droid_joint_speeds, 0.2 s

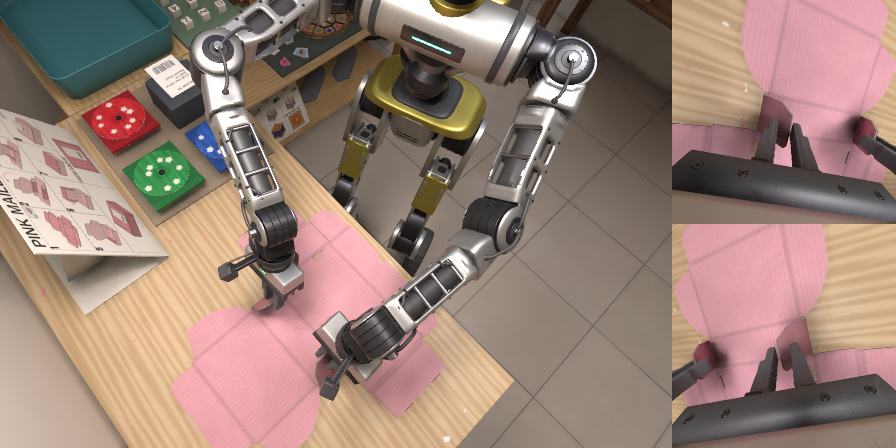R joints 90 18 -108 73 85 -59 79, 577 -64 64, 28 10 -95, -33 -92 -19, 19. L joints 65 5 -41 43 49 -84 5, 627 79 62, 15 -26 -95, -33 -92 20, 19. Torso joints 414. Base. Camera 769 105 920, -41 -14 -90, -46 89 7

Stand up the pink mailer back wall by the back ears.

[0.01, -0.15, 0.00, -0.37, 0.30, -0.53, -0.42, 0.87, 0.28, -0.18, -0.22, -0.53, -0.24, -0.04, -0.13, 0.87, 0.000, 0.000, 0.000, 0.00]
